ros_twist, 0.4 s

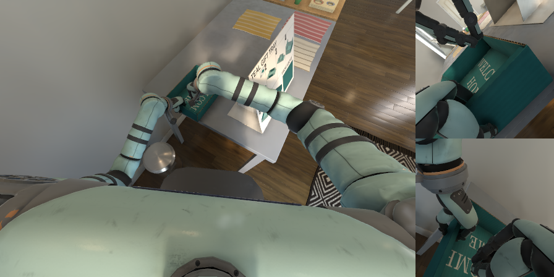R 470 105 908, -3 -3 -100, 73 68 -4, 0, tips 12 32 104, 18 40 105, 4 40 105. L 471 177 823, 11 -5 -99, -90 43 -12, 3, tips 12 -31 103, 17 -47 104, 2 -48 103. Base. Head 6 63. Camera 91 7 1400, 38 4 -92, 10 -100 -1

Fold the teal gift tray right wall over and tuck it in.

right_twist: {linear: {x: -0.003, y: -0.006, z: -0.001}, angular: {x: 0.07, y: -0.06, z: 0.08}}
right_gripper: {position: 0.000}
right_thumb: {thumb_x: 0.000, thumb_y: 0.000, thumb_z: 0.000}
right_index: {index_x: 0.000, index_y: 0.000, index_z: 0.000}
right_middle: {middle_x: 0.000, middle_y: 0.000, middle_z: 0.000}
left_twist: {linear: {x: 0.043, y: -0.022, z: 0.000}, angular: {x: 0.00, y: 0.00, z: 0.00}}
left_gripper: {position: 0.000}
left_thumb: {thumb_x: 0.000, thumb_y: 0.000, thumb_z: 0.000}
left_index: {index_x: 0.000, index_y: 0.000, index_z: 0.000}
left_middle: {middle_x: 0.000, middle_y: 0.000, middle_z: 0.000}
cmd_vel: {linear: {x: 0.000, y: 0.000}, angular: {z: 0.000}}
head: {pan: 0.00, tilt: 0.00}
